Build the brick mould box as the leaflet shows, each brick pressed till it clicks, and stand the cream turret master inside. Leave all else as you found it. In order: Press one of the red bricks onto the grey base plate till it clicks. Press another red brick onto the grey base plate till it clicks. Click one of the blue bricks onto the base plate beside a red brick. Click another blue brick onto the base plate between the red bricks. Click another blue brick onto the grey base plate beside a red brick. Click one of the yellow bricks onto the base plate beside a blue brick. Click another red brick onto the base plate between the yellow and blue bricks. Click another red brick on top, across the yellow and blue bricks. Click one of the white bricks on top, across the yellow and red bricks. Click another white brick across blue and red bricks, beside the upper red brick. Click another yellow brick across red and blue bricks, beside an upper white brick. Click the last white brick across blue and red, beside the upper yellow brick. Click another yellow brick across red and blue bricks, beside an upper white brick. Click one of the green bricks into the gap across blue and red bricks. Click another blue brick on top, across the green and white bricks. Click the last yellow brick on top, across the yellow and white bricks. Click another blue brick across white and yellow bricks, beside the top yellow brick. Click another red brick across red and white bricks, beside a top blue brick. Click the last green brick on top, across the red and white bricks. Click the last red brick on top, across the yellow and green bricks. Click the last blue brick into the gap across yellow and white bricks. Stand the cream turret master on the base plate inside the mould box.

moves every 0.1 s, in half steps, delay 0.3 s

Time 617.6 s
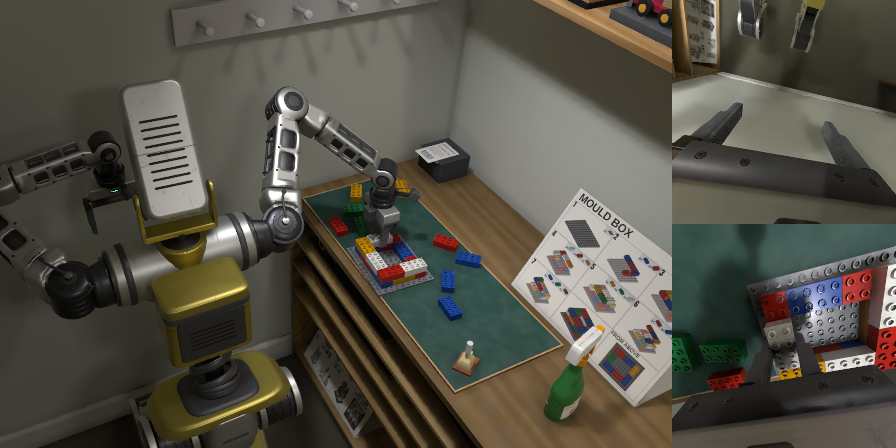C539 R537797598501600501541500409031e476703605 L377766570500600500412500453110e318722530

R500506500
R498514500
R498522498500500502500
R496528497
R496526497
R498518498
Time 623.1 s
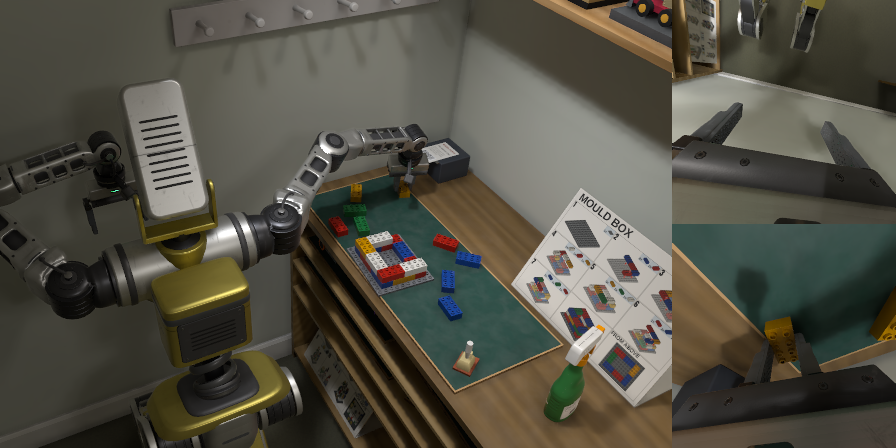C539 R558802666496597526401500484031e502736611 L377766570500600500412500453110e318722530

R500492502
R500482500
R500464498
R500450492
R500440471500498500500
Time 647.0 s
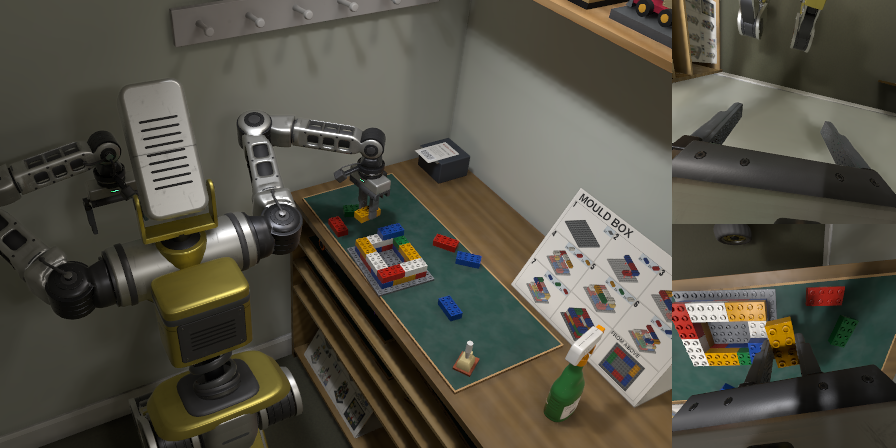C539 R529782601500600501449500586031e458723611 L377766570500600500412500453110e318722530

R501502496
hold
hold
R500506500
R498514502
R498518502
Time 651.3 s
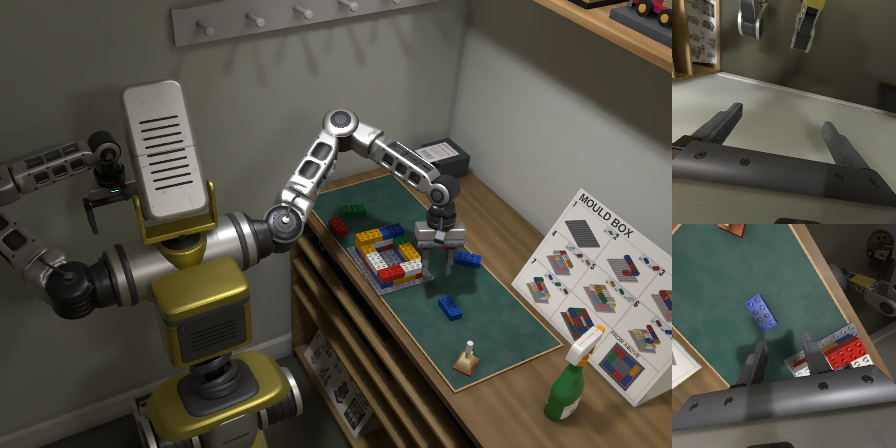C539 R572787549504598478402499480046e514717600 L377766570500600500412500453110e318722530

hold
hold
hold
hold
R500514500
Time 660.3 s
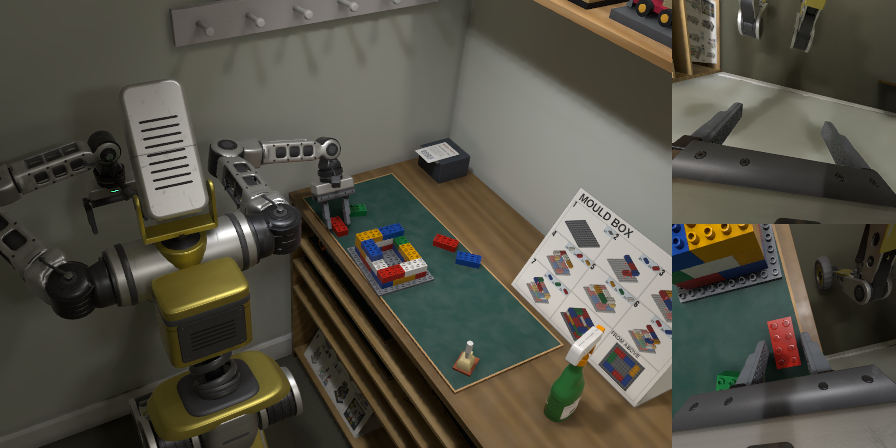C539 R510802619517591462409500458046e438740606 L377766570500600500412500453110e318722530

R500500500500500500469
hold
R500490500
R500472500
R503446495e495468495
R507418485e497452493
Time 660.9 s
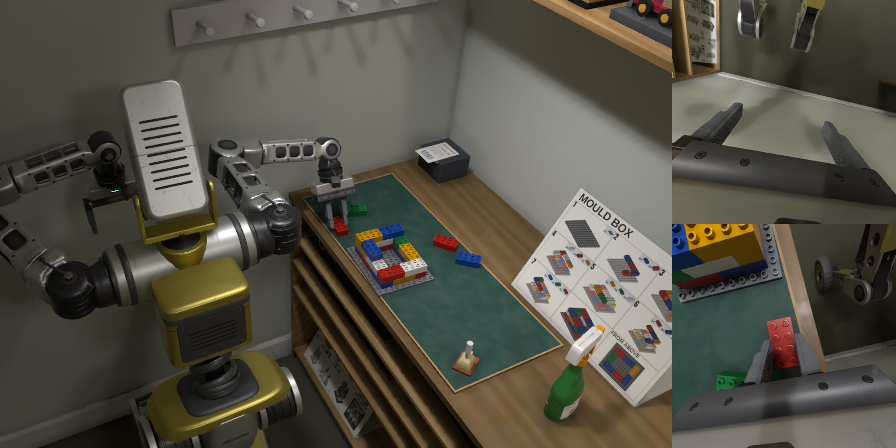C539 R510801619517591462409500458031e438740606 L377766570500600500412500453110e318722530

R517410465e498446491
R533422437e507452495
R548448412e512466500
R560476392e523472507
R565492380e538474514
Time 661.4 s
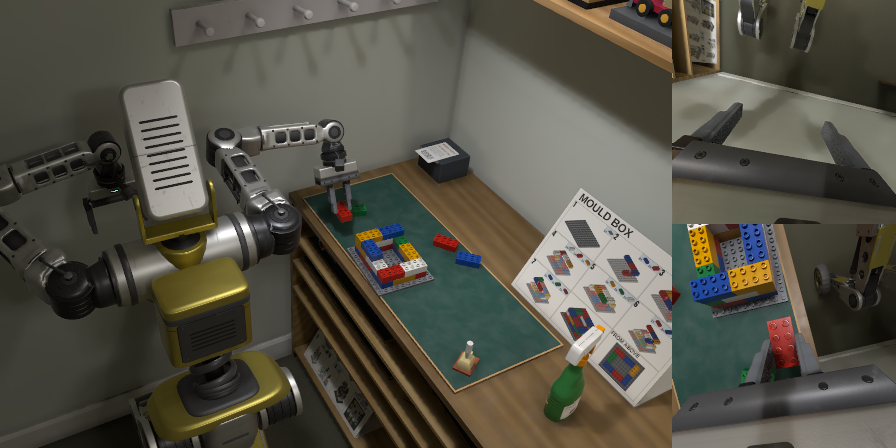C539 R514782611517591462409500458031e438728604 L377766570500600500412500453110e318722530

R567498377e553478521
R564502382498502498500e565476521
R558506393
R545514417
R531522445
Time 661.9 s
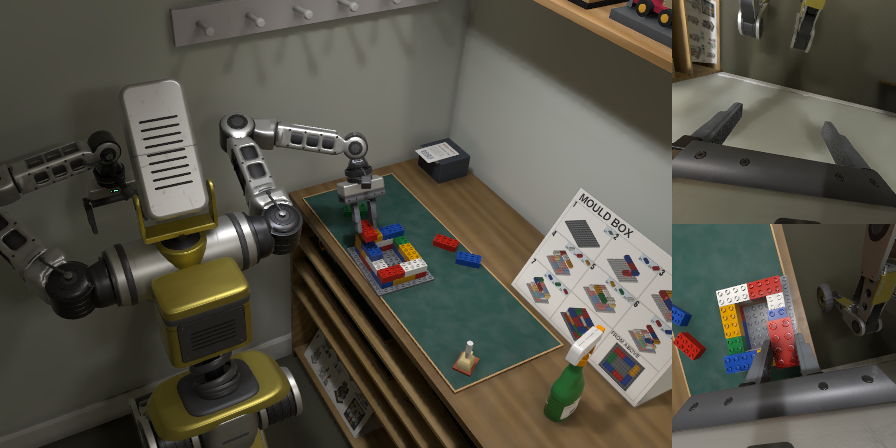C539 R530779581517591462409500459031e450721608 L377766570500600500412500453110e318722530

R518522471
R506512489
hold
hold
hold
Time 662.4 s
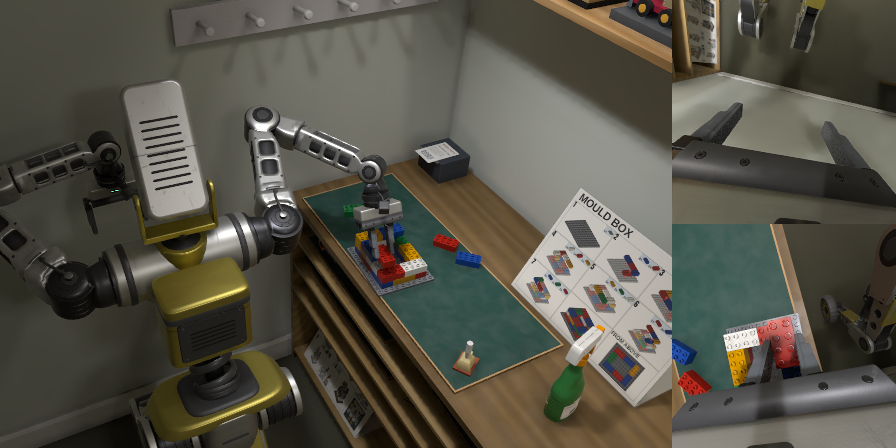C539 R537784567517591462409500459031e461719611 L377766570500600500412500453110e318722530

hold
R502506500
R502512498
R502516498
R500516500
R500516500
R500516500
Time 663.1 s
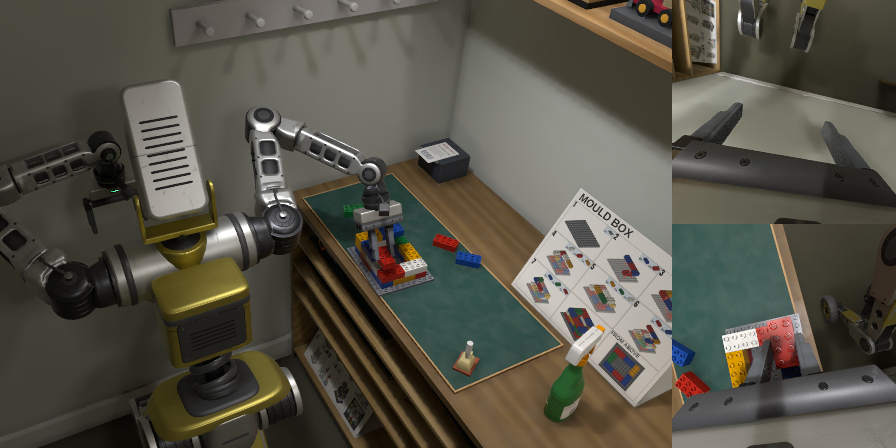C539 R538785567517591462409500459031e461720611 L377766570500600500412500453110e318722530

R500516500
R500514500
R498516500502500502500
R498518500
R496526499504500503500
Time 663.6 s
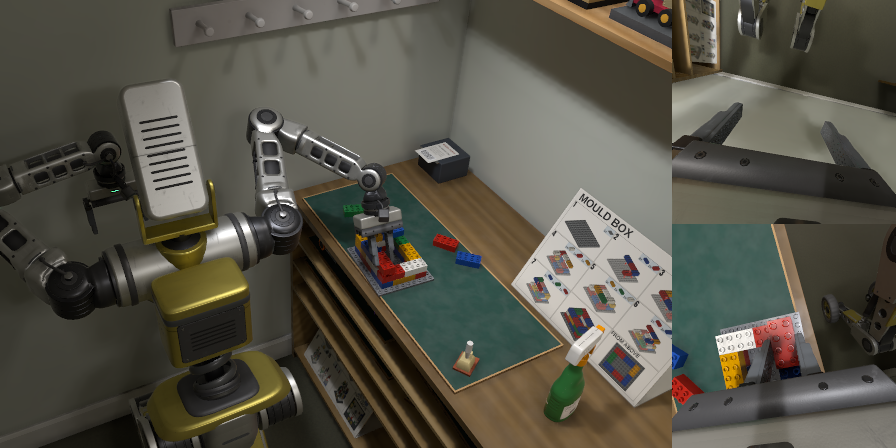C539 R538789567517591462409500459031e462721612 L377766570500600500412500453110e318722530

R496528499
R496518499
R498508502500500502500
R498504502
hold
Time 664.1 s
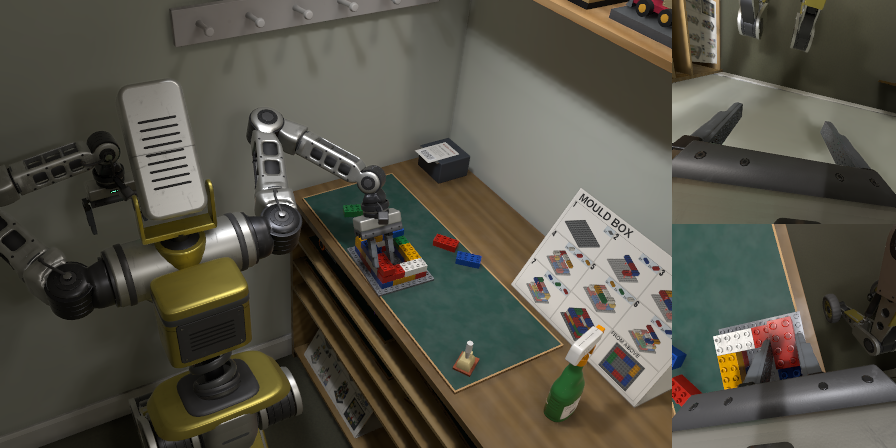C539 R538790567518591462409501459031e463721612 L377766569500600500412500453110e318722530

hold
hold
R500508500502500502500
R498514500
R496522497502502502500
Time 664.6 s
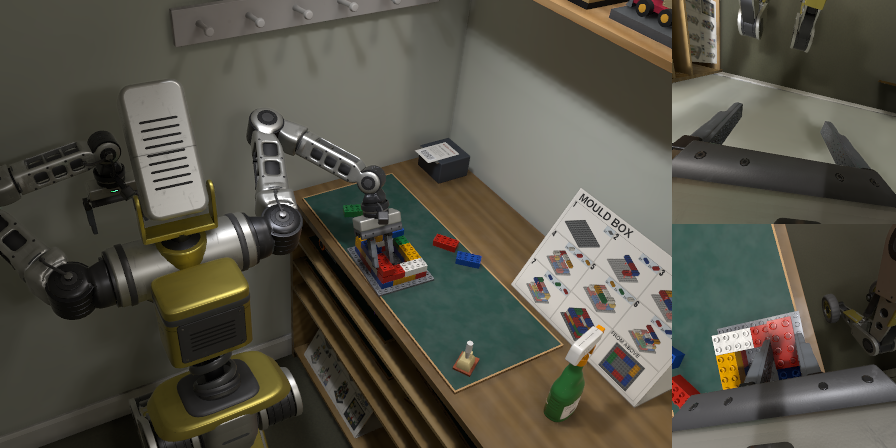C539 R538790567518591462409500459031e462722612 L377766570500600500412500453110e318722530

R496530497501502504500e514498503
R496528497505502505500
R496524497507502505500
R498512500503500505500
R500498500498500500500
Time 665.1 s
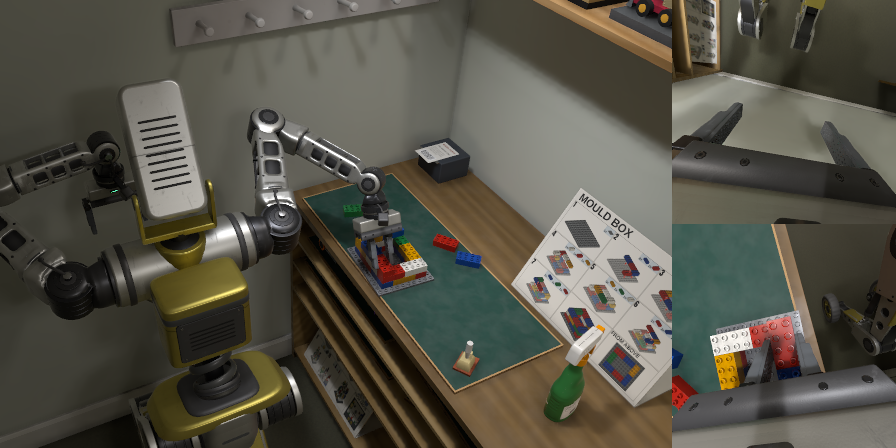C539 R537791567517591463409500459031e464720612 L377766569500600500412500453110e318722530

R500496500496500499500
hold
hold
hold
R500498498498500500515
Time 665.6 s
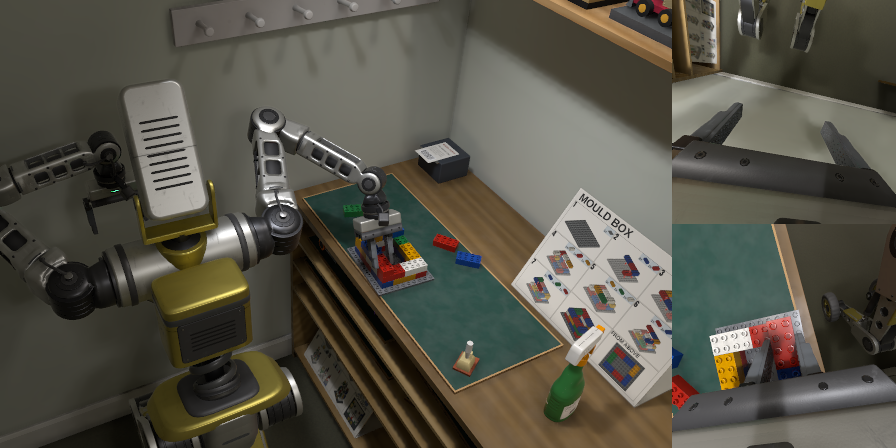C539 R537791567517591463409500459031e463721612 L377766570500600500412500453110e318722530

hold
hold
hold
R500498502
R500484502
R499468504
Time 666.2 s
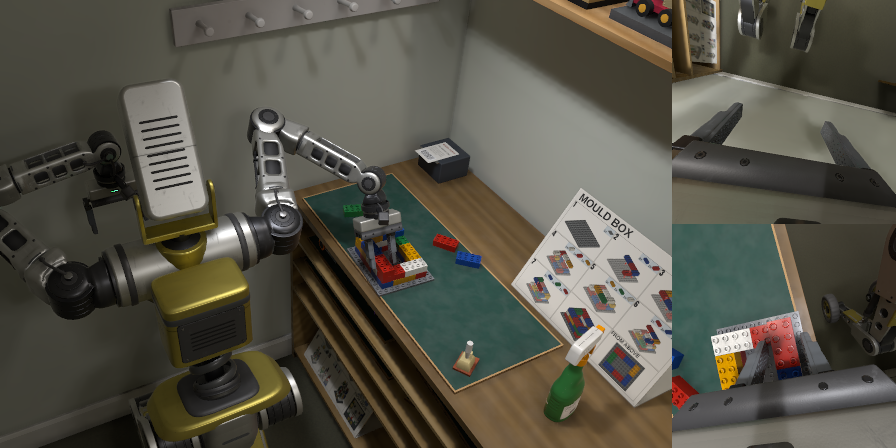C539 R538791567517591462409500459046e463721612 L377766570500600500412500453110e318722530

R497456516504492501500
R493454533505482503500
R486468562509466506500
R480488590513452509500
R473498613516440513500e462458468
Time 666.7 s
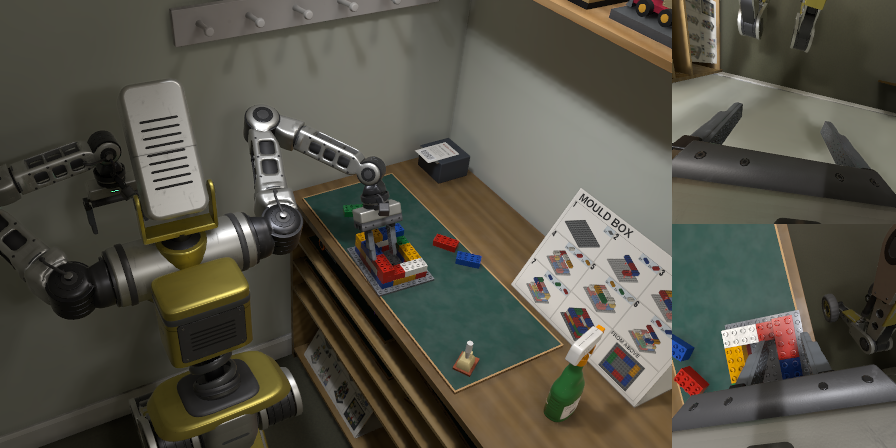C539 R537782571519592465412500453046e459717609 L377766570500600500412500453110e318722530

R471500625515434517500e476454469
R470500629515432519500e493460474
R470502631512432521500e507466483
R470510631510432520500e524474494
R471524627506432522500e539486508
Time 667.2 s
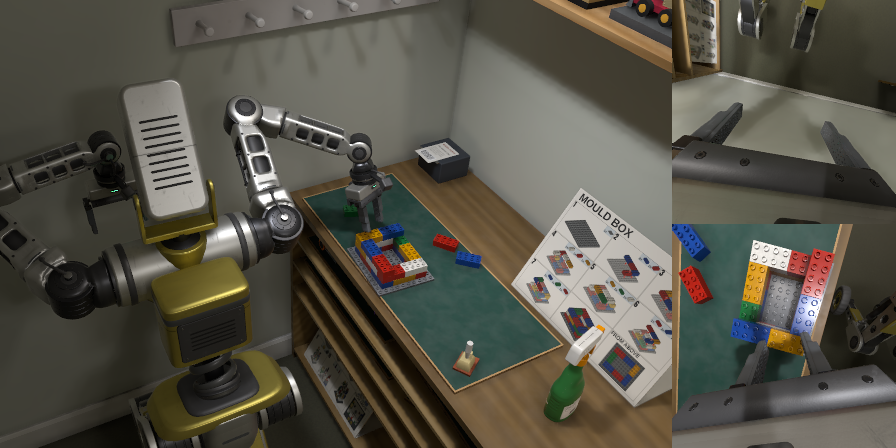C539 R530780600519597488449499414046e450707602 L377766570500600500412500453110e318722530

R475548615504438521500
R478564600502448519500
R486560571502464513500
R492542541500478508500
R496522518501490504500
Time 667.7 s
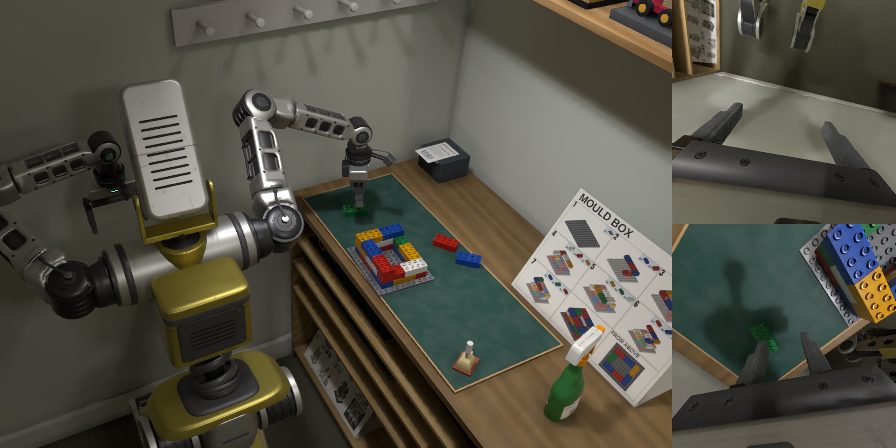C539 R523789632504600500505499400046e460706605 L377766570500600500412500453110e318722530

hold
hold
hold
R502516500
R502530500
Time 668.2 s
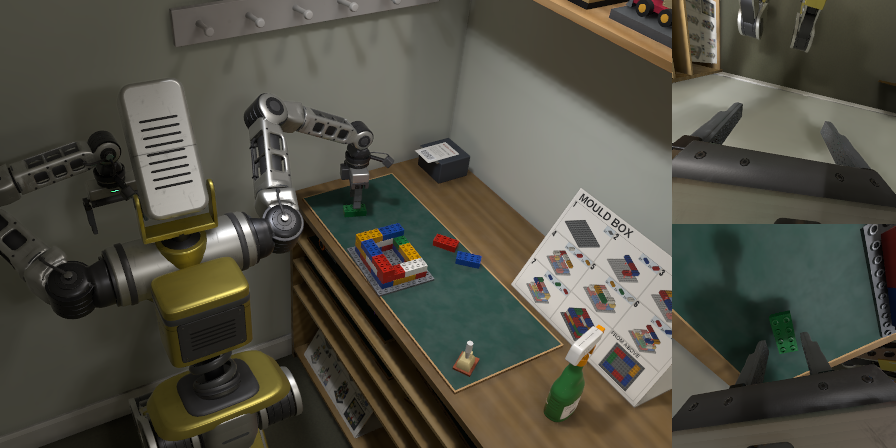C539 R521795638500600500515500401046e463709607 L377766570500600500412500453110e318722530

R500534498
R500528498
R500522500
R500514502
R500506500
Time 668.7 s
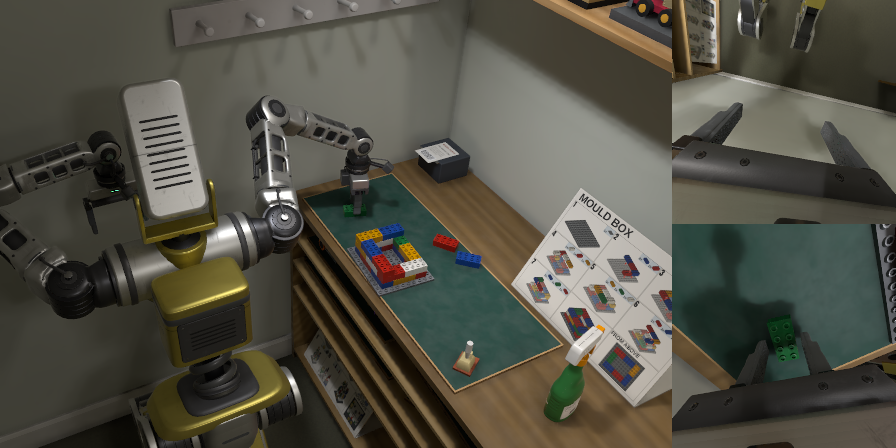C539 R521801637500600500515500401046e465712609 L377766570500600500412500453110e318722530

hold
hold
hold
R500500500500500500460
R500500500500500500460
R500500500500500500460
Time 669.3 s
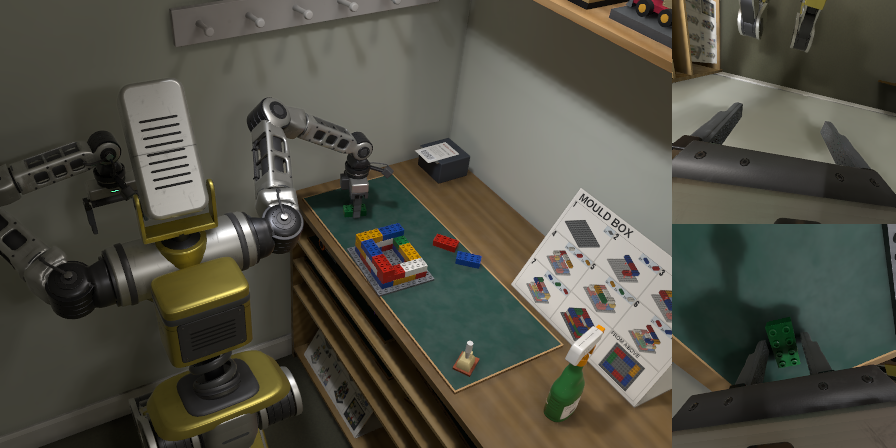C539 R521803638500600500515500401046e465713609 L377766570500600500412500453110e318722530

R500500500500500500490
R500496500500500500490
R500488500500500500490
R500476498
R501462496
R505448487500498500500
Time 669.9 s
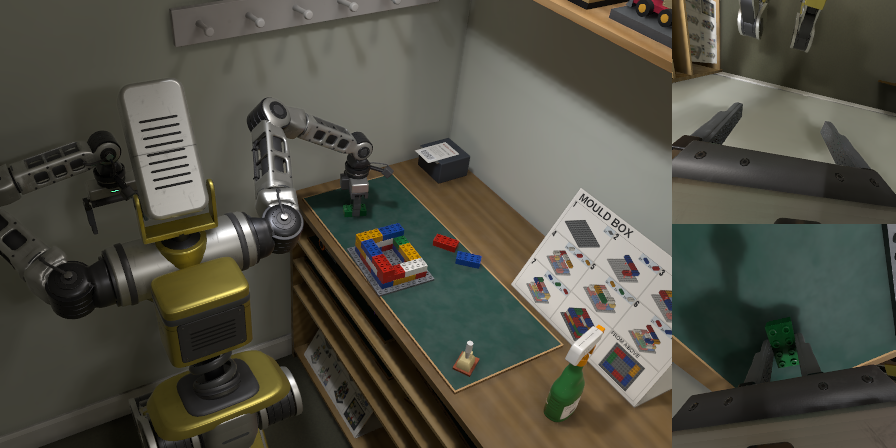C539 R521802638500600500515500401031e465713609 L377766570500600500412500453110e318722530

R515438466500496500500
R527436438500492500500
R536440413498490500500
R543450394498488500500e523442464
R548462383498488500500
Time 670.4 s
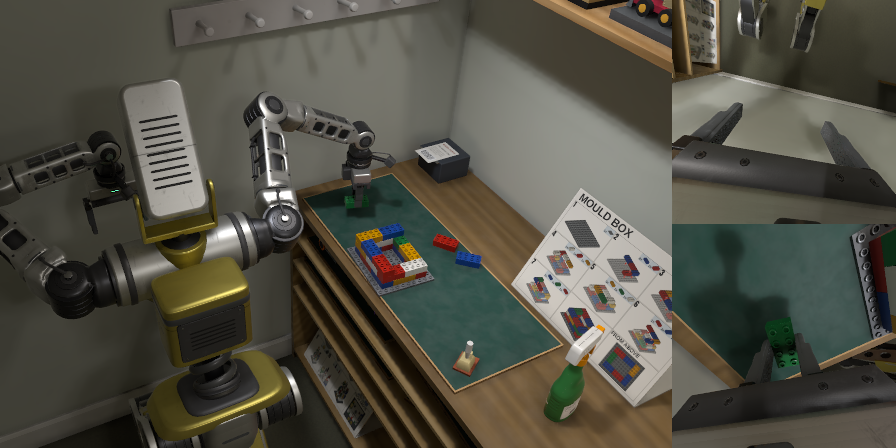C539 R524790632500600501517501401031e464704604 L377766570500600500412500453110e318722530

R550478380500486500500
R550492380500486500500
R551500378498486500500
R553502378498486500500
R549510385498488500500
